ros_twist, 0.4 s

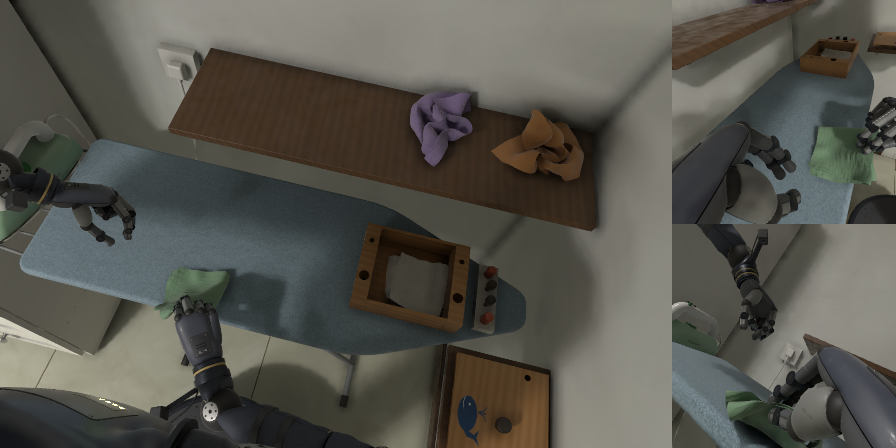R 338 50 932, 63 52 -58, 51 28 81, 0, tips 15 37 125, 24 50 126, 6 50 127, -10 40 57, -21 40 52. L 424 202 1009, -35 -36 -86, -71 70 0, 17, tips 15 -31 124, 24 -63 126, 6 -63 125, -10 -40 66, -21 -39 60. Base. Camera 120 -253 1833, 47 5 -88, 22 -97 7

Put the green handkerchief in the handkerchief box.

right_twist: {linear: {x: 0.068, y: -0.034, z: 0.125}, angular: {x: 0.00, y: 0.46, z: 0.00}}
right_gripper: {position: 0.000}
right_thumb: {thumb_x: 0.000, thumb_y: 0.000, thumb_z: 0.000}
right_index: {index_x: 0.000, index_y: 0.000, index_z: 0.000}
right_middle: {middle_x: 0.000, middle_y: 0.000, middle_z: 0.000}
right_ring: {ring_x: -0.002, ring_y: 0.003, ring_z: -0.003}
right_little: {little_x: 0.000, little_y: 0.000, little_z: 0.000}
left_twist: {linear: {x: 0.000, y: 0.000, z: 0.000}, angular: {x: 0.00, y: 0.00, z: 0.00}}
left_gripper: {position: 0.017}
left_thumb: {thumb_x: 0.000, thumb_y: 0.000, thumb_z: 0.000}
left_index: {index_x: 0.000, index_y: 0.000, index_z: 0.000}
left_middle: {middle_x: 0.000, middle_y: 0.000, middle_z: 0.000}
left_ring: {ring_x: 0.000, ring_y: 0.000, ring_z: 0.000}
left_little: {little_x: 0.000, little_y: 0.000, little_z: 0.000}
cmd_vel: {linear: {x: 0.000, y: 0.000}, angular: {z: 0.000}}
